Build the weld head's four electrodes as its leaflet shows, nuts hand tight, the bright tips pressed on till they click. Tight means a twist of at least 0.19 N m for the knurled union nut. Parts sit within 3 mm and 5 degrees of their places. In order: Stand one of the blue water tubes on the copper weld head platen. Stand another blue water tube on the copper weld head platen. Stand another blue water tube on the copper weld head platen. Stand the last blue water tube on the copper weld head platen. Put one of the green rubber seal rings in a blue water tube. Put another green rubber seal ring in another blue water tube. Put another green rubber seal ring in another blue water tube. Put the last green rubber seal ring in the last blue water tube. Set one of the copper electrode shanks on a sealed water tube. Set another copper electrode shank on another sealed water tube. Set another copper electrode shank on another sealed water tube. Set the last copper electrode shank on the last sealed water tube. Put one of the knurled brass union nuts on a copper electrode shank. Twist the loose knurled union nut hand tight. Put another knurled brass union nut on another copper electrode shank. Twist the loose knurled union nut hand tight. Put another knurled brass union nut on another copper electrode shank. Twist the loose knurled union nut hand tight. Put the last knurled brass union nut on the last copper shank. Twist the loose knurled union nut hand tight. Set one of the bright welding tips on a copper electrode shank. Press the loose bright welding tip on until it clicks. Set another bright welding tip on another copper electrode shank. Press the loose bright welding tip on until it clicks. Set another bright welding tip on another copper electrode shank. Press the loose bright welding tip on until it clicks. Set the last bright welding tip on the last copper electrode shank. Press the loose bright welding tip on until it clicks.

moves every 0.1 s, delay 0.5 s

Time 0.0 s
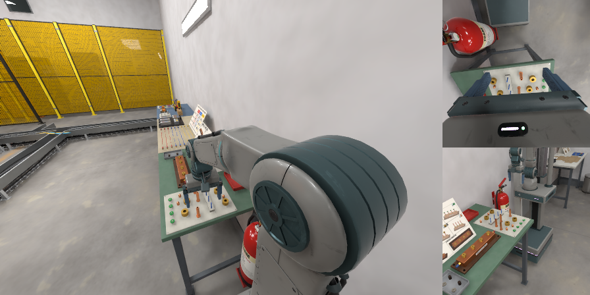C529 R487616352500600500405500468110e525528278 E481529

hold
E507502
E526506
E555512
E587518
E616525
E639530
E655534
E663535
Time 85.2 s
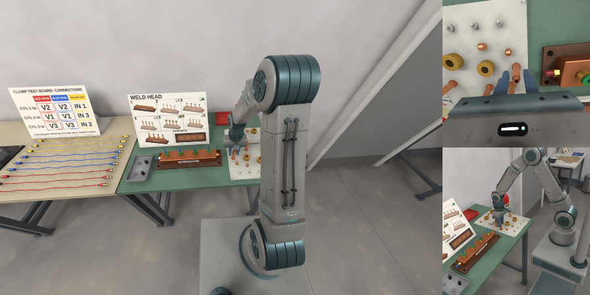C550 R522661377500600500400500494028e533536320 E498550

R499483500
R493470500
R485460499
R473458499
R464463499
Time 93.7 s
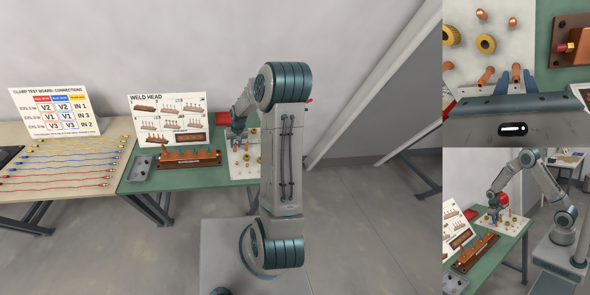C550 R525662390500600500400500494019e536542328 E498550

R499484500
R492473498
R483464496
R472463494
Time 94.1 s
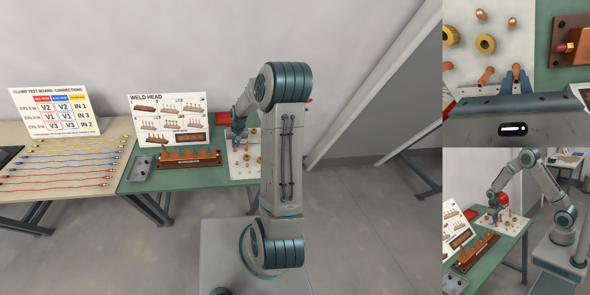C550 R525662390500600500400500494014e536542328 E498550

R463467492
R458472490
R455475490
R454479490
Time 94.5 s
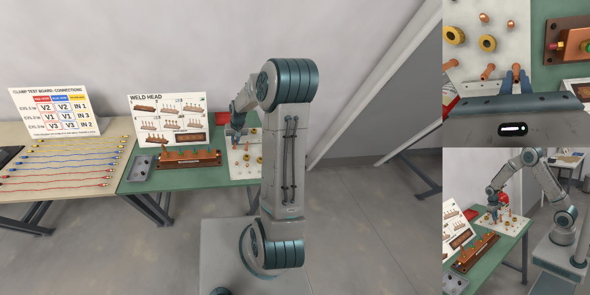C550 R522653390500600500400500494014e536539324 E498550

R453482490
R452485489
R451486489
R451489489
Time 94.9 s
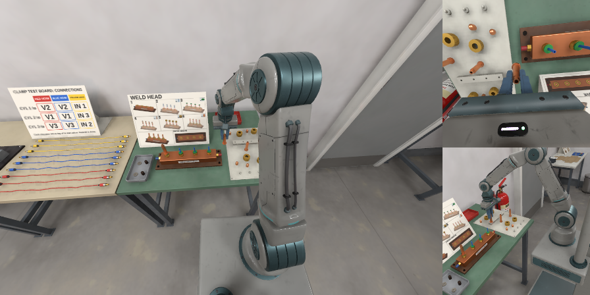C550 R504638386500600501400500494014e529534315 E498550

R451491489
R450494489
R450497489
R455502490
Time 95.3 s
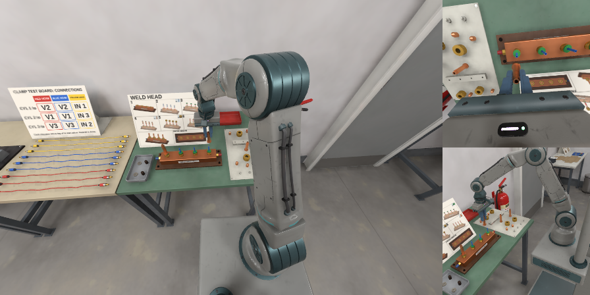C550 R483631381500600500400500494014e522534313 E498550

R463506492
R477509495
R489510498
R497506499
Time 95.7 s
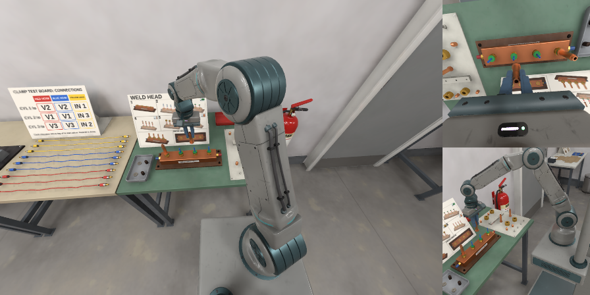C550 R465629377500600500400500494014e516536313 E498550

R499502499
hold
hold
R501504500
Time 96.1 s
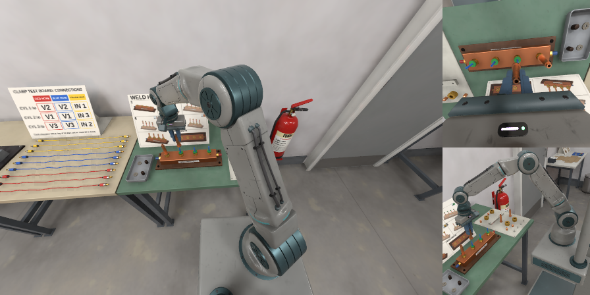C550 R451632375500600500400500494014e508540316 E498550

R501508500
R500509501
R500509501
R500515500
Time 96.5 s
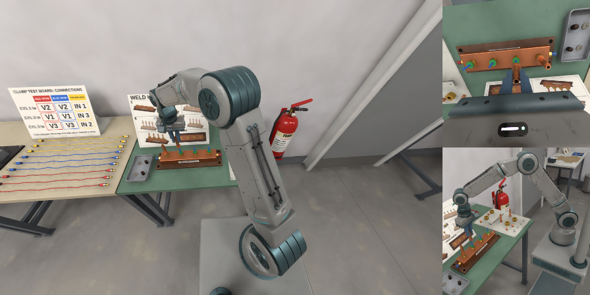C550 R451633374499600500400500494014e507540316 E498550

R500521499
R500518500
R501512500
R501506500
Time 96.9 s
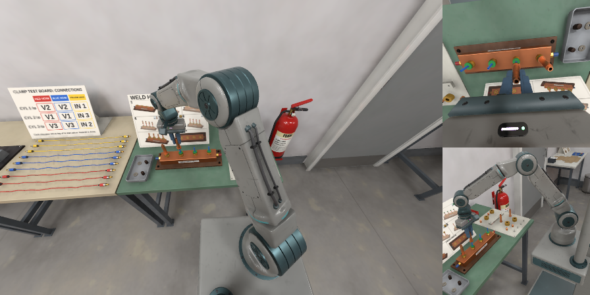C550 R451637375500600500400500494014e506541317 E498550

R500503500
hold
hold
hold
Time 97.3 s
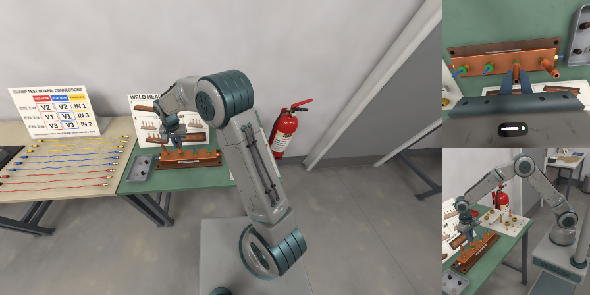C550 R451644375500600500400500494014e505543319 E498550

R500500500500500500516
hold
hold
hold
R500495500
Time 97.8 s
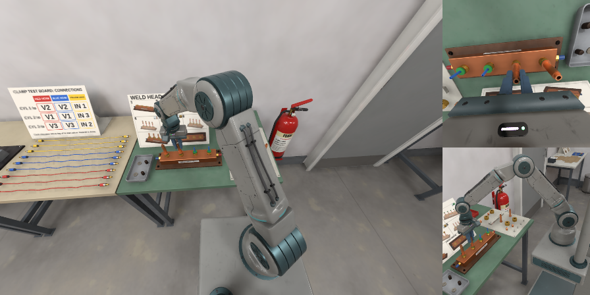C550 R451645375500600500400500494014e505544320 E498550

R500487500
R502478500
R504471500
R514473503
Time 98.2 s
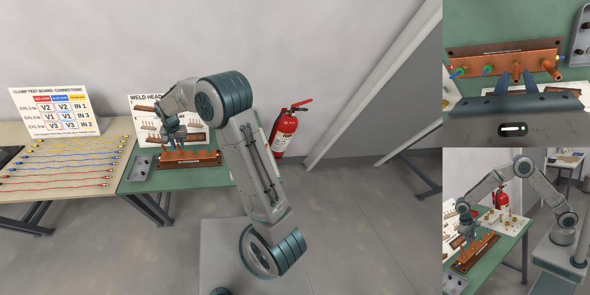C550 R450645375500600500400500494030e505544320 E498550

R530483506
R545494509
R552500510
R554503511
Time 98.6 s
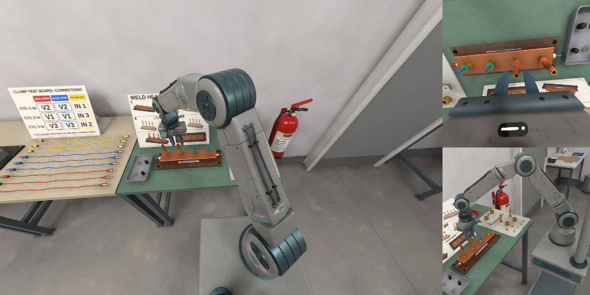C550 R451638375499600500400500494030e506542318 E498550

R555505511
R555506511
R555508511
R555509511
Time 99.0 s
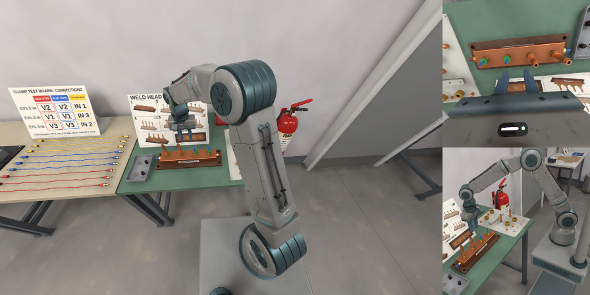C550 R465632377499600500400499494030e513537315 E498550

R554510511
R554510510
R554511511
R554513511e522504508
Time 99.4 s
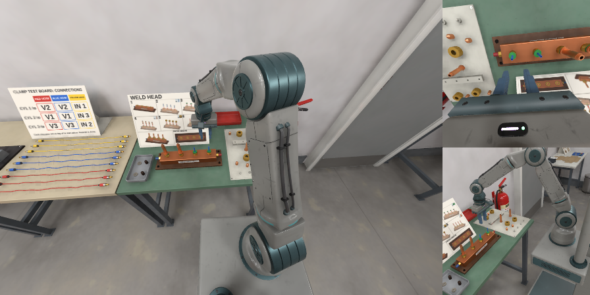C550 R488634382499600500400499494030e523534313 E498550

R553515511
R550516510
R544517509
R534516507
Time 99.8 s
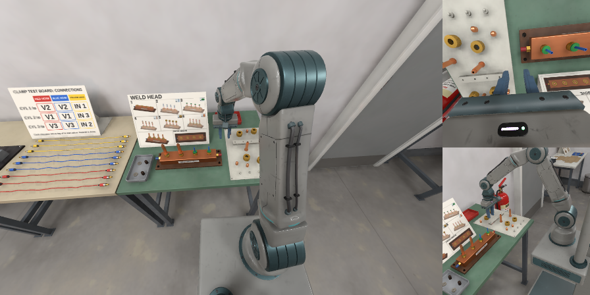C550 R512639386499600500400499494030e531533314 E498550

R521514504
R510509502
R503504500
hold
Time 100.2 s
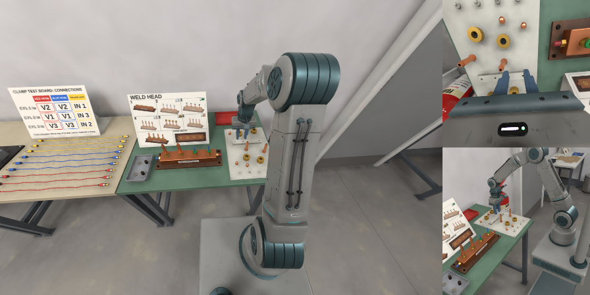C550 R536646391500600500400500494030e541536320 E498550

hold
hold
R500507500
R500515500
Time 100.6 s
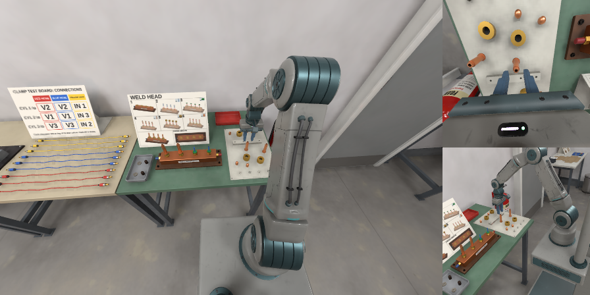C550 R542650392500600500400500494030e544538323 E498550

R499524500
R499527500
R500519500
R501508500
hold
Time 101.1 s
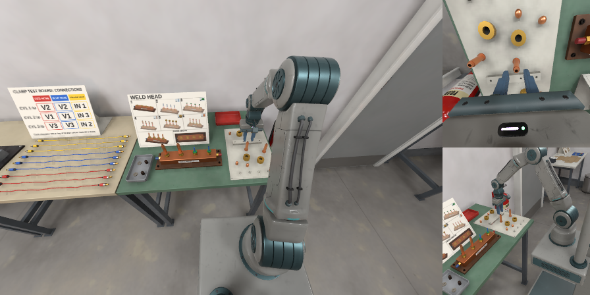C550 R542651392500600500400500494030e544538323 E498550

hold
R500500500500500500470
hold
hold
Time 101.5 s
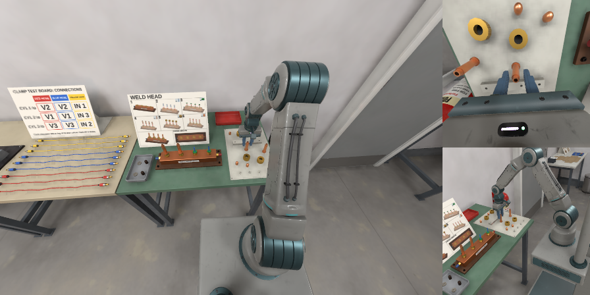C550 R541661392500600500400500494030e544542328 E498550

hold
R500499500
R499492500
R496484499
